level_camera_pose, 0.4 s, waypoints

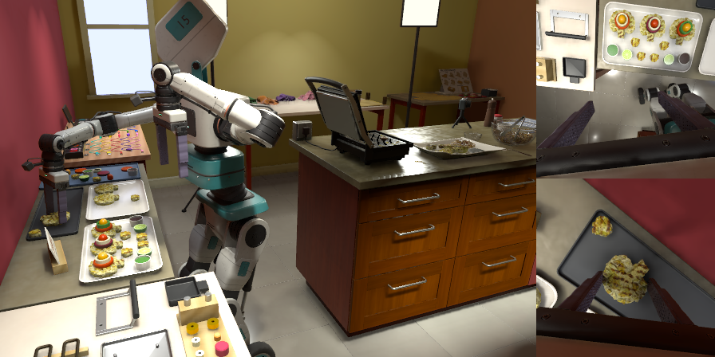R -742 620 1322, -7 99 -8, -75 0 66, 89. L -269 371 1122, 0 100 0, -57 0 82, 128. Base. Camera 648, 0 34 94, 100 0 0
R314655581493599492425500566089 L433593530500600500443500582128 B500500500

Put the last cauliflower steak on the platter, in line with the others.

R317649582492599493435500576088
